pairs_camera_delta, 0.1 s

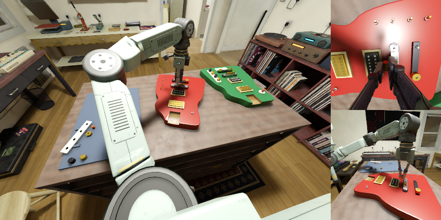R 73 -170 636, 0 68 73, 26 -71 66, 11. Base. Head -14 48. Camera 466, 0 -67 -74

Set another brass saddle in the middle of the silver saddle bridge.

position x=+13 y=-13 z=+12 rotation rx=+1.0 ry=-2.4 rz=-2.7 grip=-11 | head pan=+0.1 tilt=+0.0
